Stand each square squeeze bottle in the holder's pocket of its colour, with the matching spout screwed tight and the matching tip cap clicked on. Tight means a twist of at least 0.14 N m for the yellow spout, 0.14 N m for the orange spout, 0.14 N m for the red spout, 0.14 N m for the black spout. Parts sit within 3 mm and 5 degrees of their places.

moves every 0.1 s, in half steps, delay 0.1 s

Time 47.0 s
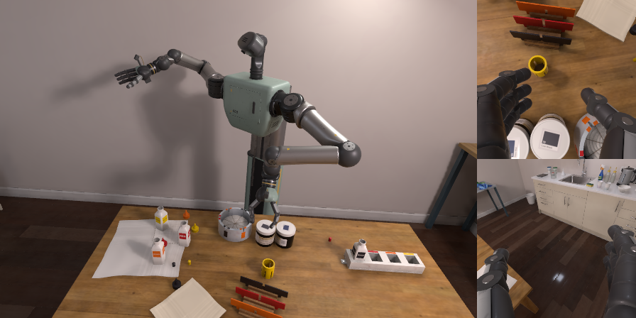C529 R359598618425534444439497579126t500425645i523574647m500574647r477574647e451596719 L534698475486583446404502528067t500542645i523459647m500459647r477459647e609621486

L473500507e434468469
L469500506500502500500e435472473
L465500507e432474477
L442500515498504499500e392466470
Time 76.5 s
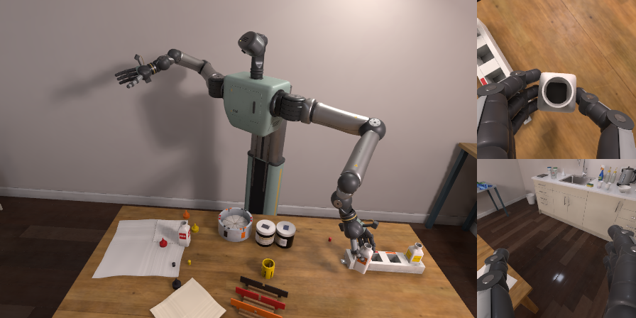C529 R359598619425534444439497579126t500425645i523574647m500574647r477574647e451596719 L634706443546582466439502421040t500530644i523472647m500472647r477473647e643607516

L602500545500470500500
L598504544500468500500
L597506546499464498500e510504524
L595510547499462498500e509506519
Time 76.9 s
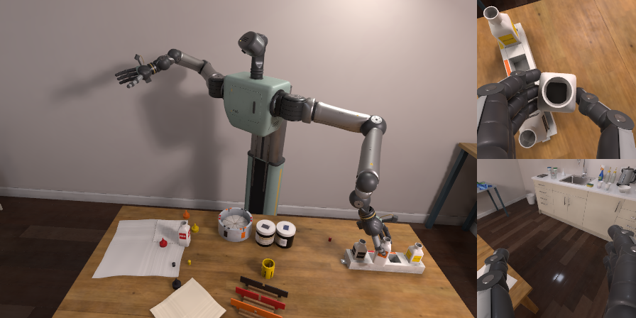C529 R359598619425534444439497579126t500425645i523574647m500574647r477574647e451596719 L657706453553582478459502409040t500530644i523472647m500472647r477473647e648607524

L590520548500462500500e506504510
L581526546500464500500e499504498
L557526533500472500500e493508488
L532524519500478500500e491508481
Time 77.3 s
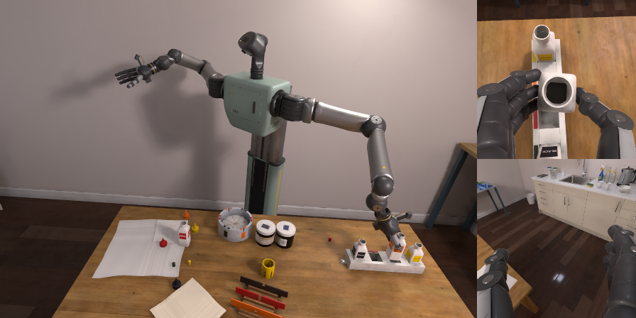C529 R359598619425534444439497579126t500425645i523574647m500574647r477574647e451596719 L677711463557582494487502401040t500530644i523472647m500472647r477473647e649609527

L514514510
hold
hold
hold
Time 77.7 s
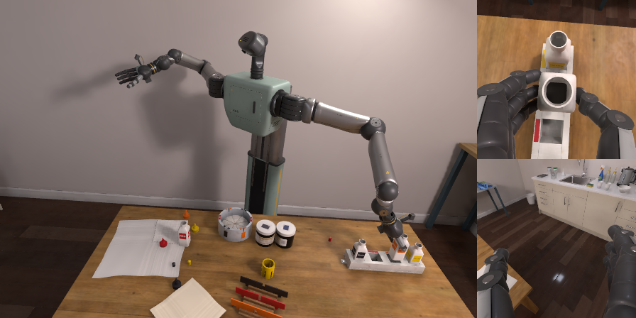C529 R359598618425534444439496579126t500425645i523574647m500574647r477574647e451596719 L682715466557582500496502400040t500530644i523472647m500472647r477473647e648610524

hold
hold
L498500501
L495500503
hold
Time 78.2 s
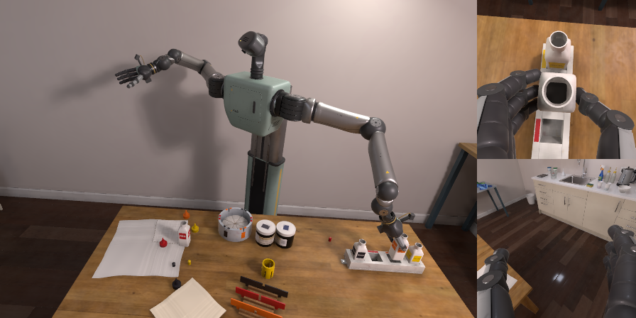C529 R359598619425534444439497579126t500425645i523574647m500574647r477574647e451596719 L681715466557582500496502400040t500530644i523472647m500472647r477473647e648610524

hold
hold
L499500502
L501506502502500501500
L501510502504500501500
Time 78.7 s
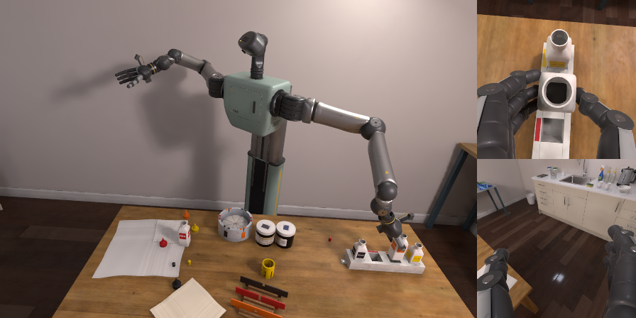C529 R359598619425534444439497579126t500425645i523574647m500574647r477574647e451596719 L681715466557582500496502400040t500530644i523472647m500472647r477473647e648610524

L499508502
L499506502
L499506502
L499508502
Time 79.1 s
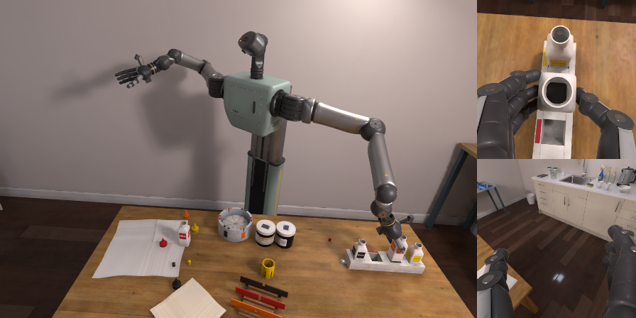C529 R359598619425534444439497579126t500425645i523574647m500574647r477574647e451596719 L681717467557582501496504400040t500530644i523472647m500472647r477473647e647610522

L500508500
L500508500
L499510502
L498510499
